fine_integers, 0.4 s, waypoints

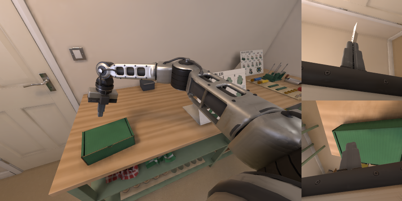R 536 -1 160, -1 37 -93, 2 -93 -37, 0. L 479 562 158, 85 52 -7, -6 -4 -100, 0. Base. Head -29 35. Camera 117 -42 484, 71 -39 -58, -48 -88 0
53608,-132,16019,-27571,-316,97,0,47873,56198,15802,-14881,8318,-7802,29,0,0,0,-5000,6193

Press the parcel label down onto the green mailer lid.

53545,-618,16033,-27565,-195,76,0,47792,55576,15804,-14843,8414,-7888,0,7,-3,-7,-4999,6194
